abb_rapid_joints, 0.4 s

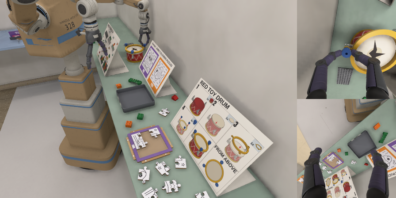R joints 137 39 -123 119 -72 30 87, 338 -286 338, 0 0 -100, 21 98 0, 126, tips 0 -74 146, 0 74 147. L joints 81 48 -95 65 -77 0 156, 429 447 116, 0 0 -100, -66 -75 0, 20, tips 0 19 146, 0 -18 146. Torso joints 589. Base. Camera 729 -1078 765, -14 77 -63, 99 16 -2
T_ROB_R: MoveAbsJ [137.5,38.6,-122.8,119.0,-72.3,30.4,86.6], vmax, fine, tool0;
T_ROB_R: g_MoveTo 126.1;
T_ROB_R: Set_thumb [0.0,-74.4,146.1];
T_ROB_R: Set_index [0.0,73.7,146.7];
T_ROB_L: MoveAbsJ [81.4,47.7,-95.4,64.6,-76.5,-0.3,155.6], vmax, fine, tool0;
T_ROB_L: g_MoveTo 19.9;
T_ROB_L: Set_thumb [0.0,18.6,145.6];
T_ROB_L: Set_index [0.0,-17.9,146.3];
Set_torso [589.1];
Set_base [0.0,0.0,0.0];

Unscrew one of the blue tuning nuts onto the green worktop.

T_ROB_R: Set_index [0.0,73.6,146.8];
T_ROB_L: MoveAbsJ [82.7,47.7,-97.6,65.1,-75.8,0.9,148.7], vmax, fine, tool0;
T_ROB_L: g_MoveTo 26.9;
T_ROB_L: Set_thumb [0.0,23.4,145.9];
T_ROB_L: Set_index [0.0,-22.6,146.6];
